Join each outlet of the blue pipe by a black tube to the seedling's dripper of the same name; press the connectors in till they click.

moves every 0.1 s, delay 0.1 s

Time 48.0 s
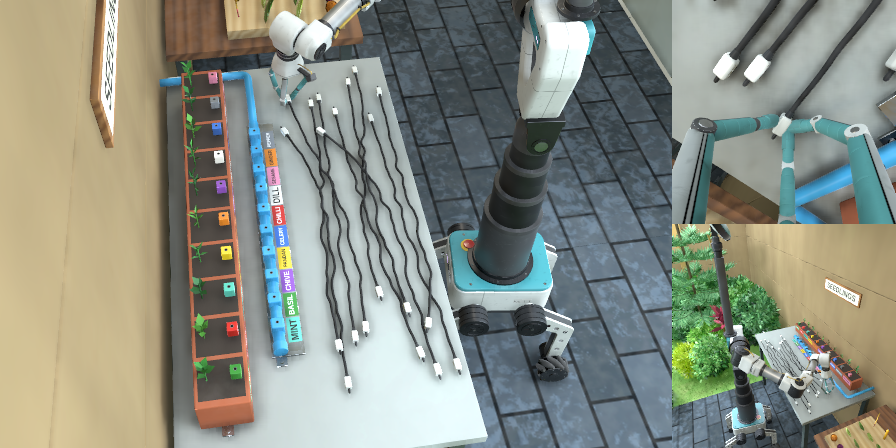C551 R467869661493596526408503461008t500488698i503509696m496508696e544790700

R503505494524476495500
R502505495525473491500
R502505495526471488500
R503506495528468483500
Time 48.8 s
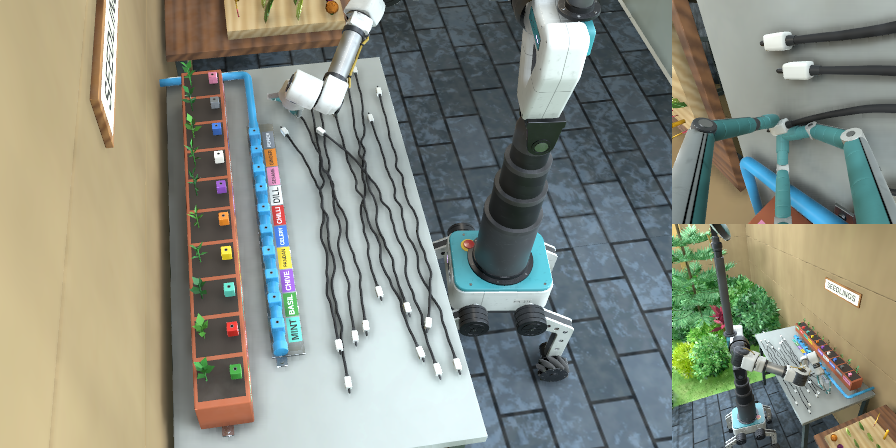C551 R467870660480571567453553430010t500488698i493507693m489504698e533789682

R502479502i483477486
R501469501i479477484
R501468499e496479505
R501477498e496482503
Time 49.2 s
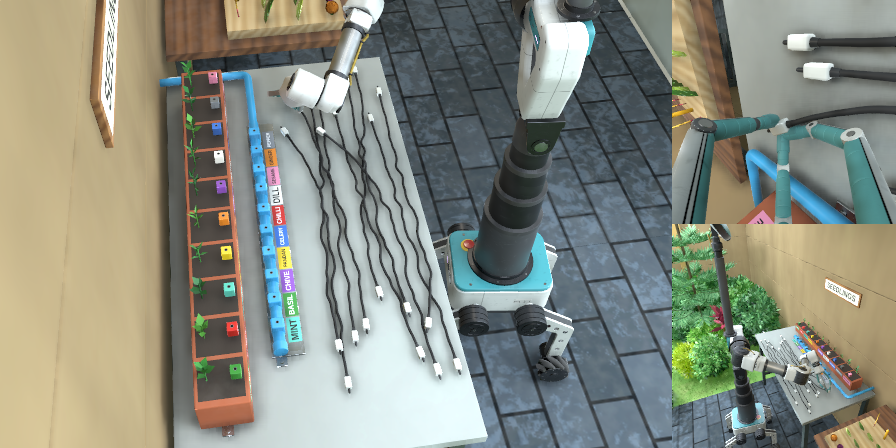C551 R467864661480570569457557430010t500488698i494508693m489505698e533786683

hold
hold
hold
Rm540480478
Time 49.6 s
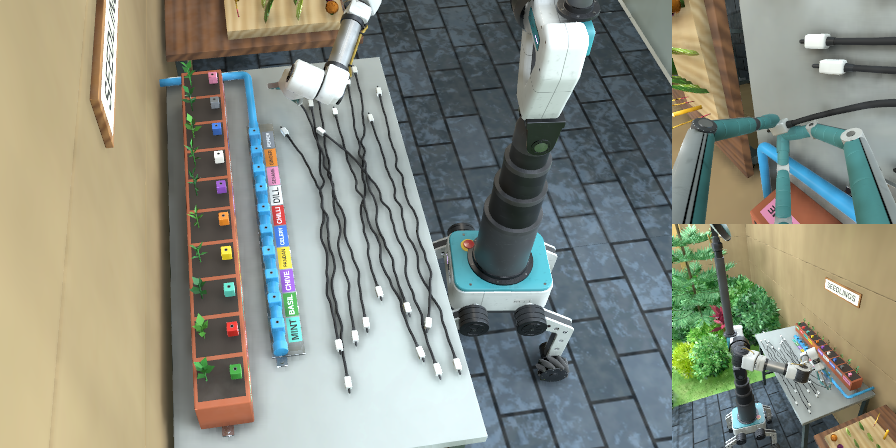C551 R467859661480569569457557430010t500488698i494508693m489505698e532782683

R501498499
R500495498498502501500
R499491497495504502500e499489503
R497483495491507504500e499481506
R495475493487510506500m541481477e500479510
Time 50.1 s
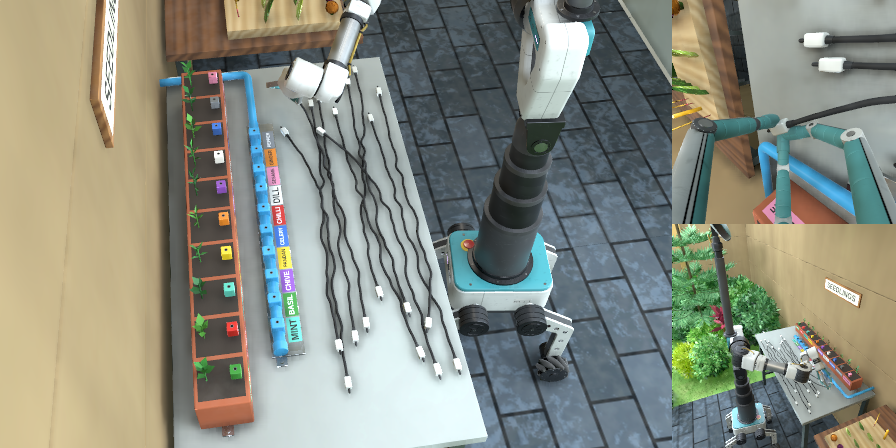C551 R467858660480570568456556430010t500488698i494508693m489505698e531781684

R494467491483514508500e503482514
R493464489480516509500e505486516
R492460489479517510500e507486518
R492460488478518510500e508487518
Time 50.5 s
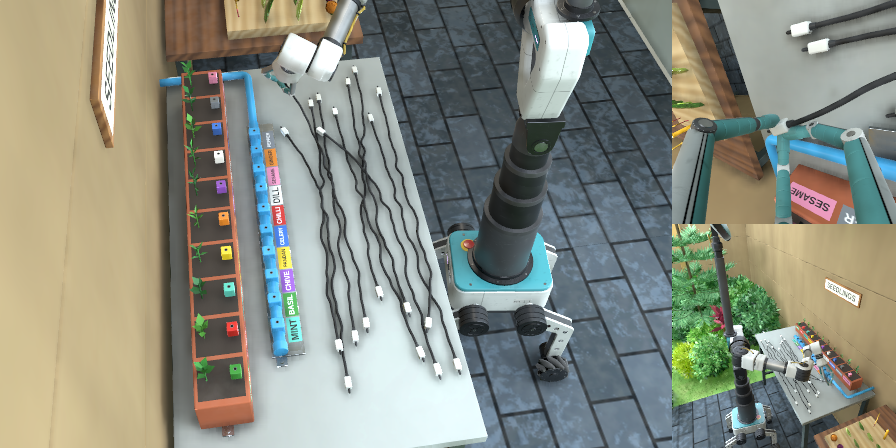C551 R465848657483581556440537429010t500488698i494508693m489505698e532774688

R492460489478518510500e508488518
R492460488478518510500e509490518
R493461489478518510500e510490519
R493461489478517510500e511491519
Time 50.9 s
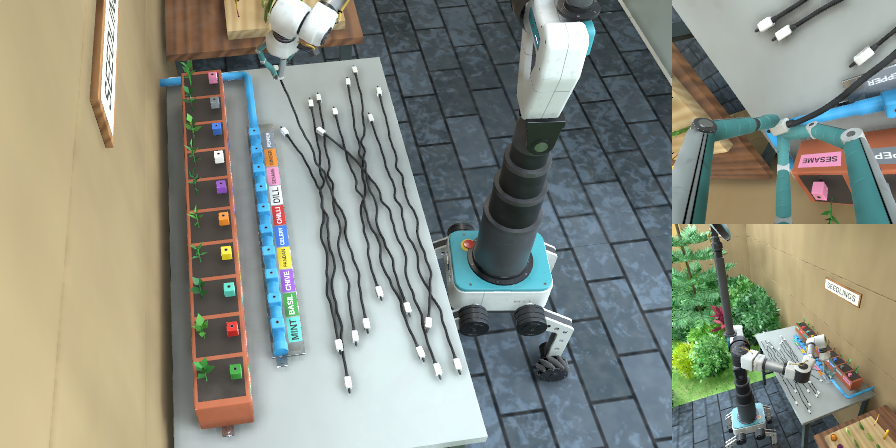C551 R462835652483591537422510438010t500488698i494508693m489505698e535769694

R493461489478517510500e511493518
R493462488478518510500
R492467485478518510500
R491473483478518510500
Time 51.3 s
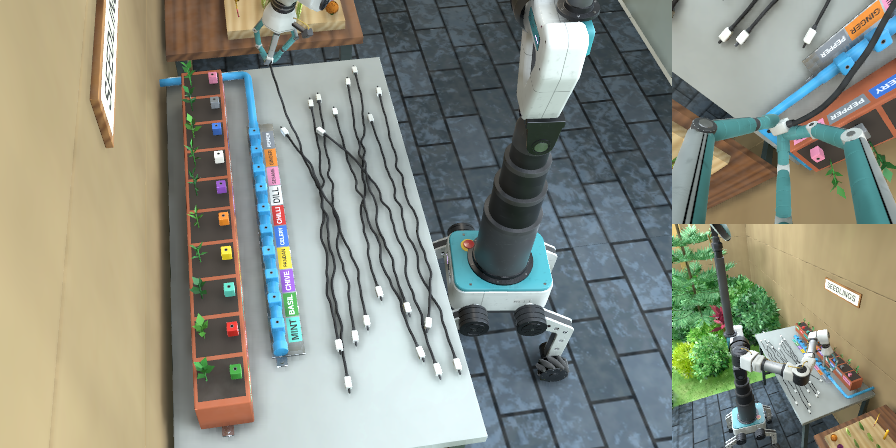C551 R458822646477596515411485457010t500488698i494508693m489505698e538767701

R488481478478517510500m541482477
R485488475478517510500e506519505
R483495471478518510500
R482499469478518511500m539478478
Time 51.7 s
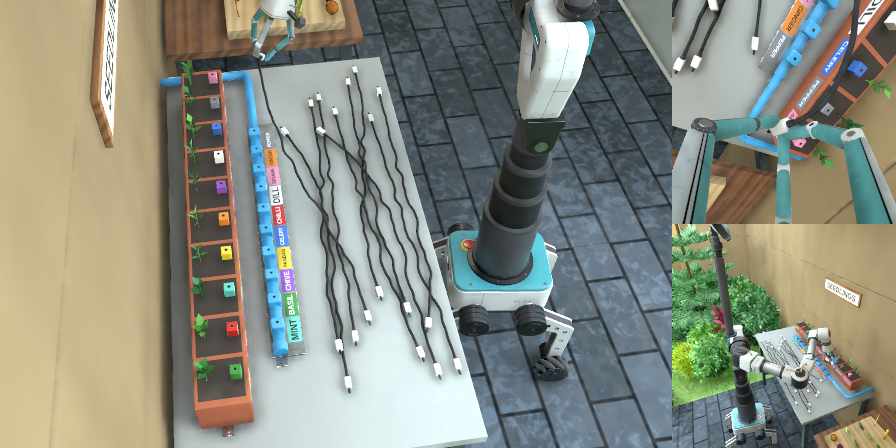C551 R454815640468595498407468480010t500488698i494508693m490505698e541769704

R482500467478518511500
R482500467478517511500
R482501467478517511500
R482502467478518511500
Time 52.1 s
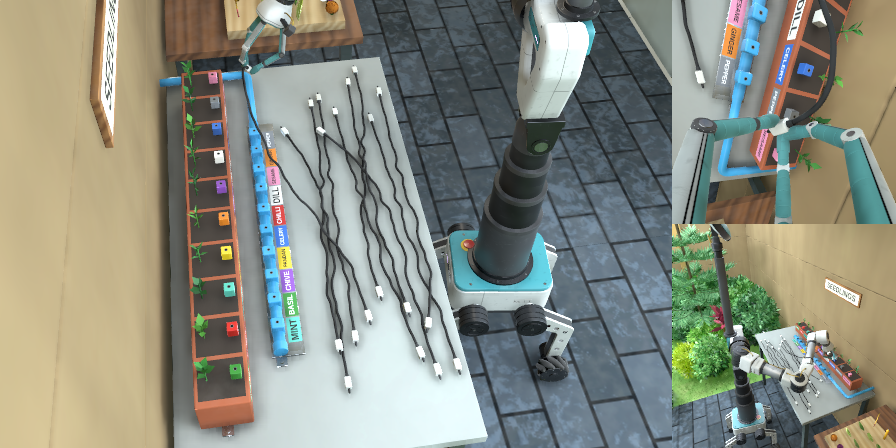C551 R446814626453586480412455515010t500488698i494508693m489505698e542778703

R482503466478518510500
R483503466478517510500
R483506469480516510500
R484511473481515510500
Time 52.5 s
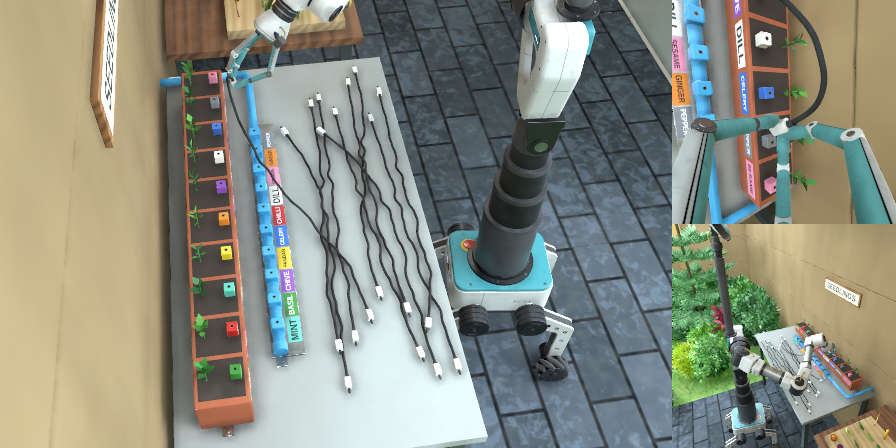C551 R438814614438573471424453545010t500488698i494508693m489505698e542789699

R484517479483514509500e508536484
R486522484486512508500
R488525490489510506500
R491524493491507505500
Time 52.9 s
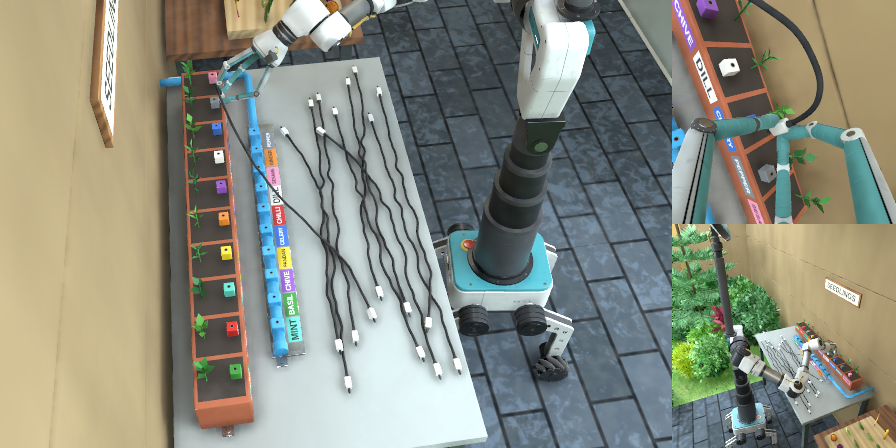C551 R431819606426559469439458567010t500488698i494508693m489505698e544801693

R493519496493505504500
R495513497495504503500
hold
hold
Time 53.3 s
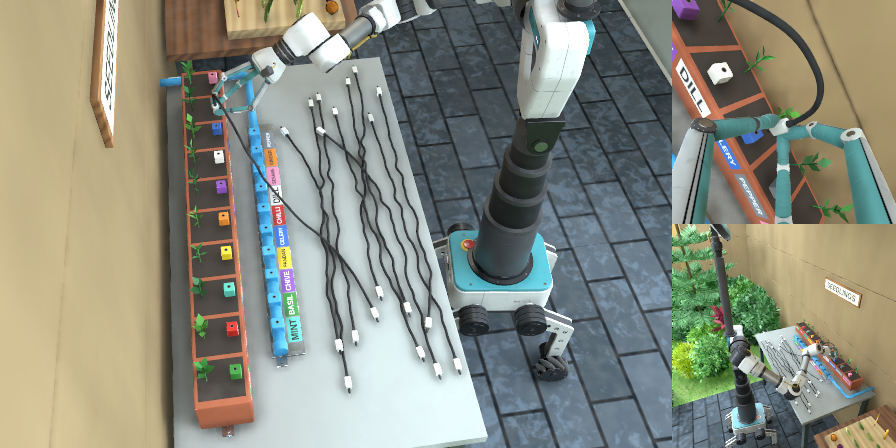C551 R427826605421553469446462575010t500488698i494508693m489505698e547810689

hold
hold
hold
hold
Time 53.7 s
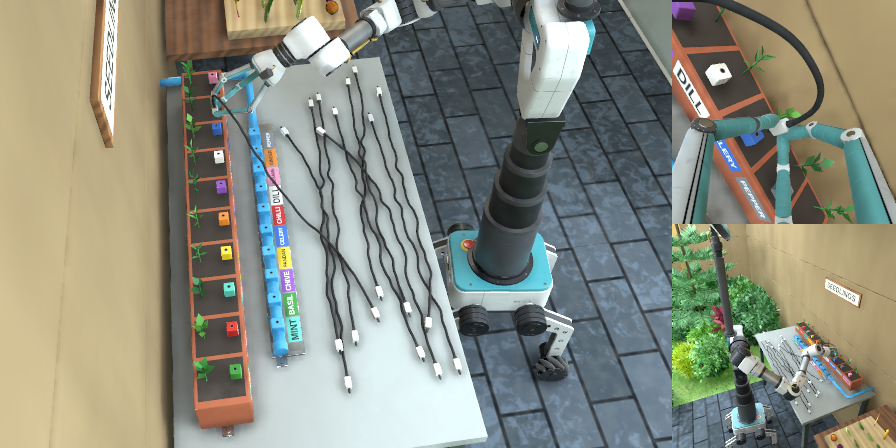C551 R427826604420552470447462576010t500488698i494508693m489505698e548811688

hold
hold
Rm540479478
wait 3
R499506500499500502500
R498513500498500503500
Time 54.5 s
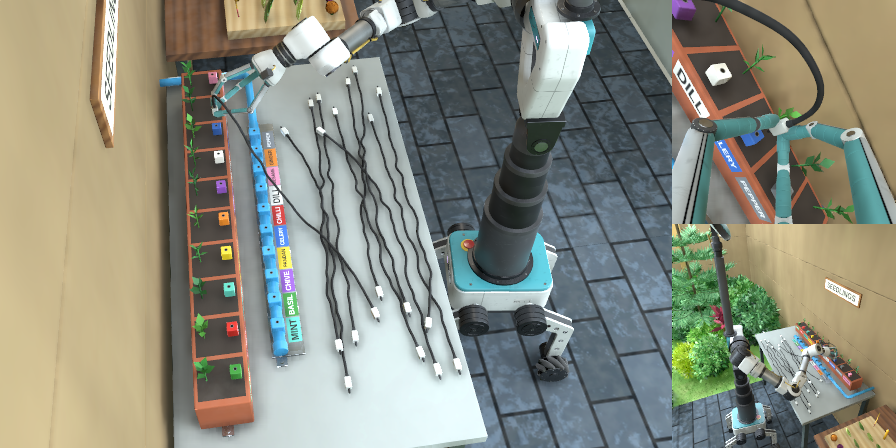C551 R427826604420552470447462576010t500488698i494508693m489505698e548811688

R499517500
R500513499
R501509499499500501500
R501508499e502502502
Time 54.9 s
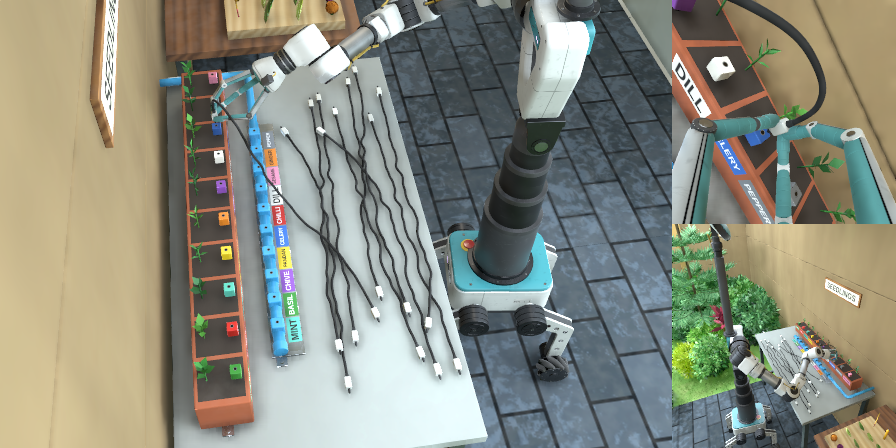C551 R426831605419549469448462576010t500488698i494508693m489505698e550814688

R501507499
R501506499
R501506499
R501507499
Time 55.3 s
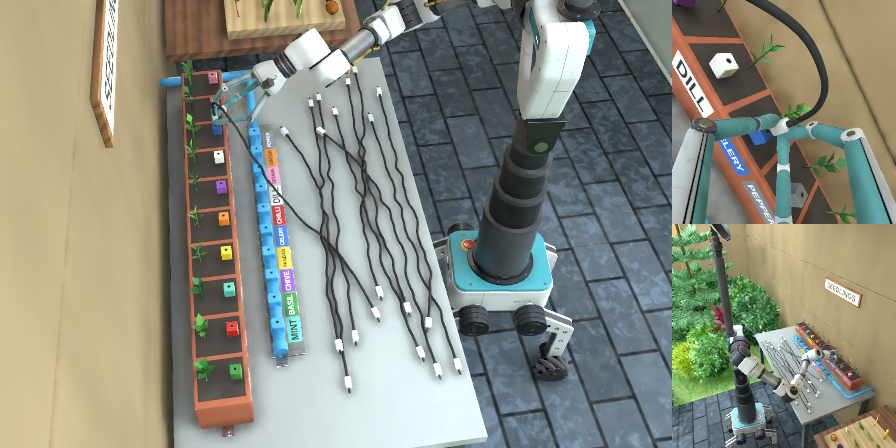C551 R426833605419548468448462577010t500488698i494508693m490505698e551815688

hold
R500506500
hold
hold
R500507500
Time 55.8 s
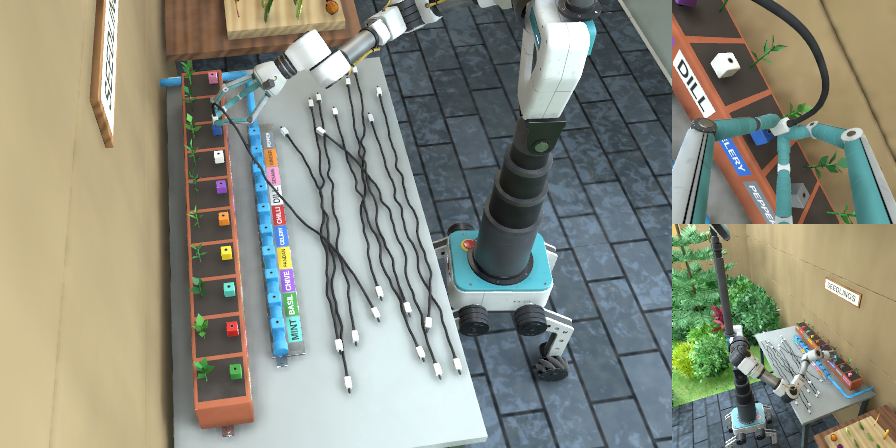C551 R426834604418548468448462577009t500488698i495508693m490505698e551816688

R500509500
hold
hold
hold
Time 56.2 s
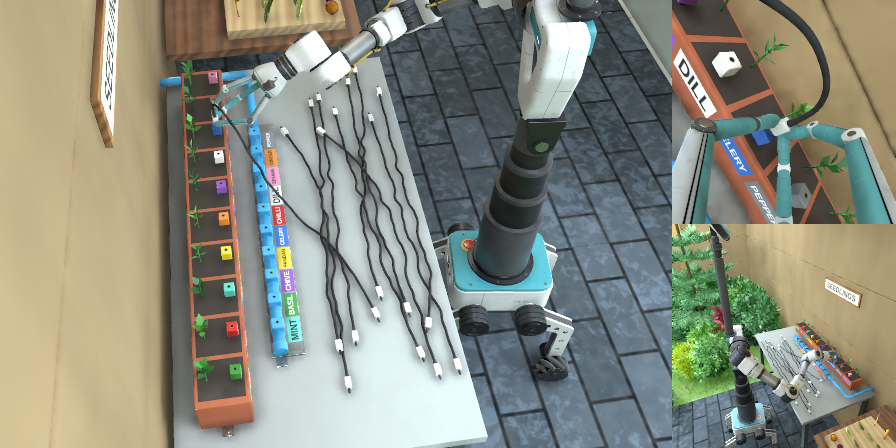C551 R426835604418548468448463577009t500488698i495508693m490506698e551816688

hold
hold
R501507500
R501509500500500501500t500544476i465468470m552470462
R502512500500500502500t500547473i462467466m555469458
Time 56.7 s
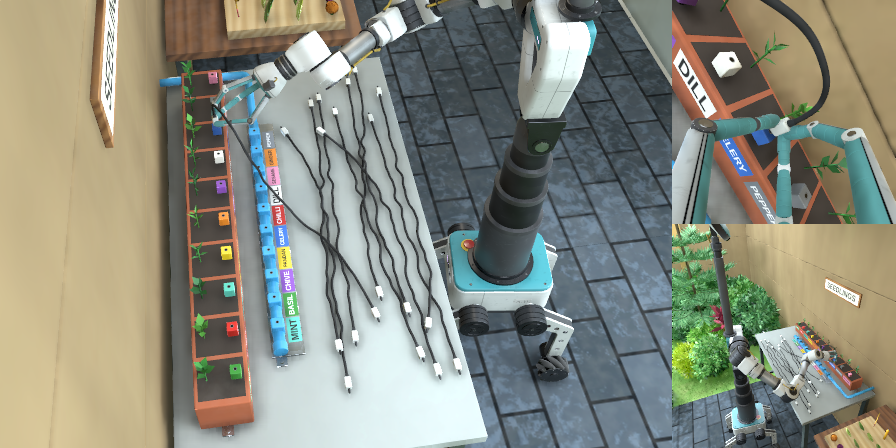C551 R426835604418548468448463577009t500488698i495508693m490506698e551816688

R502512500500500502500i462466466m556468458
hold
hold
hold
